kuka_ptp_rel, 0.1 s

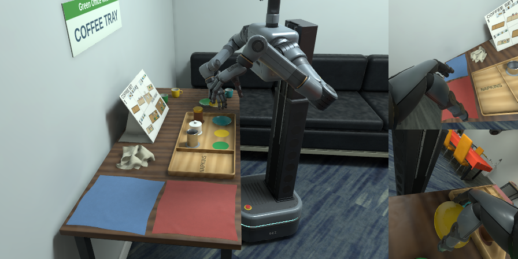R joints -9 70 -28 139 84 -66 -64, 264 -180 59, -6 0 -100, -30 95 1, 96, tips 18 -15 121, 29 101 125, 6 102 124, -17 99 121. L joints -16 65 45 134 76 -92 21, 416 441 381, 0 0 -100, -100 0 0, 96, tips 17 13 122, 29 -106 123, 6 -107 125, -18 -107 121. Torso joints 719. Base. Camera 759 1527 868, -17 -86 -49, -98 20 -2

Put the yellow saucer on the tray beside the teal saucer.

R: PTP_REL {A1 2.75, A2 -3.02, A3 -3.38, A4 0.02, A5 -3.33, A6 -0.91, A7 3.38}
R: GRIP(85.6)
